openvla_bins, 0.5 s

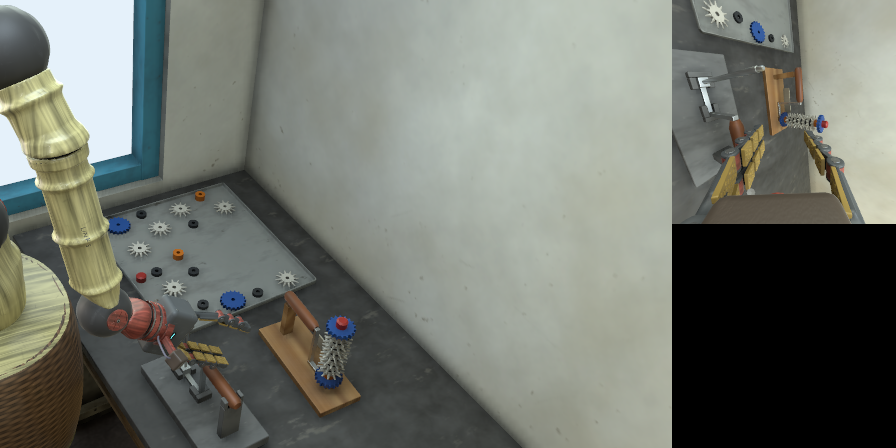R -194 210 1452, 58 28 76, 64 -74 -21, 65. Base. Camera 1295, 17 -77 -62

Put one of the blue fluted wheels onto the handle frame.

152 103 202 92 104 180 125 128 128 128
